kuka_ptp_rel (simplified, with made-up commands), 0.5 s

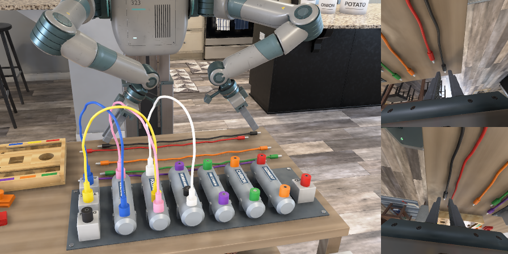R joints 90 14 -128 126 -99 92 23, 392 -198 44, 1 -57 -82, 100 3 0, 24. L joints 91 38 -132 133 -114 95 11, 392 347 44, 1 57 -82, -100 2 0, 24. Torso joints 798. Base. Camera 1650 -176 692, -88 19 -44, 21 98 2

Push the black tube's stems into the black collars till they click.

R: PTP_REL {A1 -2.43, A2 -0.17, A3 -1.16, A4 -2.45, A5 -1.83, A6 -0.73, A7 0.37}
R: GRIP(19.2)
L: PTP_REL {A1 -2.88, A2 -0.59, A3 -0.44, A4 -2.59, A5 -1.85, A6 -1.12, A7 0.58}
L: GRIP(19.2)
